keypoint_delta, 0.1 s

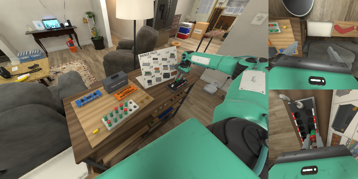R 410 525 679, -1 100 -1, -59 0 81, 20. L -472 231 68, 0 100 0, -89 0 -46, 110. Base. Head -28 45. Camera 597, 0 71 71, 100 0 0

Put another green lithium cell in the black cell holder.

R500504500494501508506501492 L500500500500500500500500500 E501500
